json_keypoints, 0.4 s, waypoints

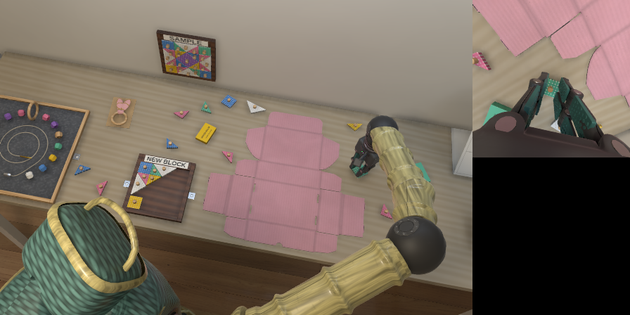R 869 -336 861, 0 1 -100, 49 87 1, 22. Base. Camera 22 -312 2251, 42 22 -88, 51 -86 3
{"arm": {"points": [869.7, -337.1, 980.7, 858.9, -354.1, 860.6, 879.5, -317.8, 860.9]}, "base": [0.0, 0.0, 0.000]}

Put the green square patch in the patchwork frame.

{"arm": {"points": [869.5, -332.3, 949.4, 859.7, -350.8, 829.4, 880.2, -314.5, 829.4]}, "base": [0.1, 0.0, 0.000]}
